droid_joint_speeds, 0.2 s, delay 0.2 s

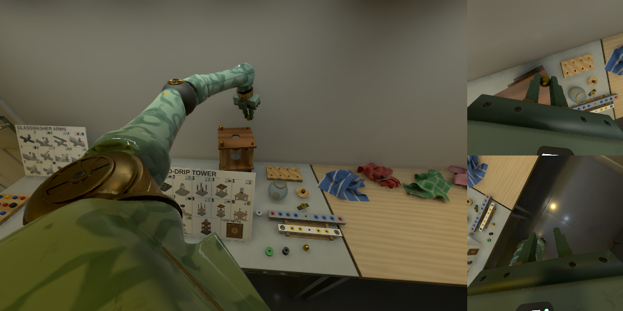R joints 62 91 -24 129 141 -123 83, 335 -395 502, 38 0 -92, 0 -100 0, 34. L joints 97 56 -94 49 113 -84 36, 585 568 358, 33 10 -94, 30 -95 1, 19. Torso joints 457. Base. Head 51 40. Camera 85 66 703, 48 59 -65, 78 -63 0

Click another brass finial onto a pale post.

[0.00, -0.01, 0.00, 0.00, 0.00, -0.02, 0.02, 0.69, -0.01, -0.01, 0.00, -0.01, 0.00, 0.02, -0.01, 1.00, 0.000, 0.000, 0.000, 0.00, 0.00, 0.00]
